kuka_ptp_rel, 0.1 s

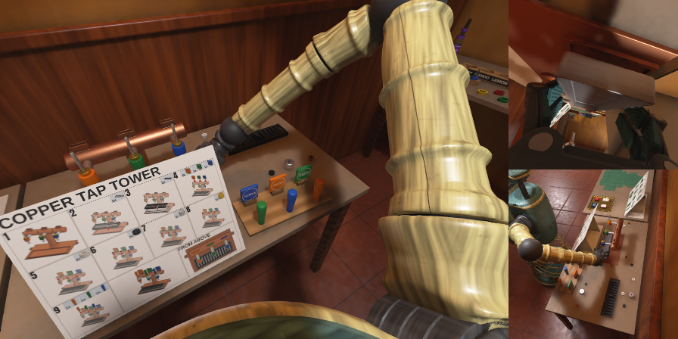R joints 125 30 28 110 23 -34 -121, 675 -29 778, -10 80 -59, -99 -13 0, 89. Torso joints 469. Base. Camera 126 -33 1321, 66 -29 -69, -40 -92 0

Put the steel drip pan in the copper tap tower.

PTP_REL {A1 -0.28, A2 -0.23, A3 0.30, A4 0.00, A5 0.11, A6 0.34, A7 0.04}
GRIP(75.9)
